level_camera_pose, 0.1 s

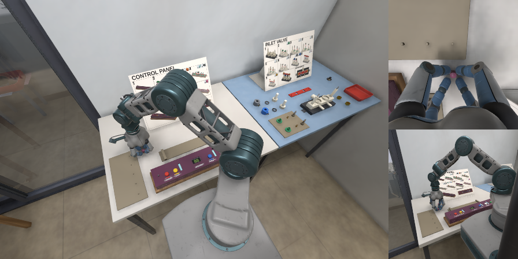R -258 734 439, 0 100 0, 35 0 93, 23, tips 0 -21 157, 21 0 157, 0 21 157, -21 0 157. Base. Head -23 52. Camera 756, 0 79 61, 100 0 0
R435684360500600500535500593023t500500500i500500500m500500500r500500500 B500500500 E500500

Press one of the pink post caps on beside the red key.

R436684360500600500535500594024i501500500r499500500 E501500
